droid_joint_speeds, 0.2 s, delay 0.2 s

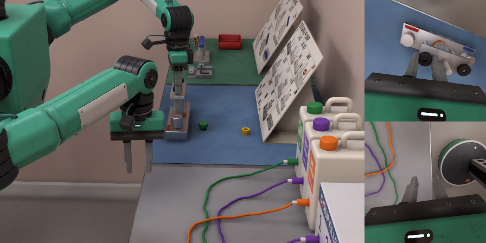R joints 98 69 -88 126 -82 95 -38, 449 -317 156, 0 1 -100, -100 -9 0, 31. L joints 113 49 -110 117 102 -81 73, 508 217 139, 0 0 -100, -15 99 0, 26. Torso joints 643. Base. Camera 589 -1461 760, -4 92 -40, 100 4 0

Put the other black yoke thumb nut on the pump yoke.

[0.00, 0.00, 0.00, 0.00, 0.00, 0.00, 0.00, 0.72, -0.08, 0.01, 0.10, 0.00, -0.03, -0.07, -2.18, 0.86, -0.002, 0.000, 0.000, 0.00]
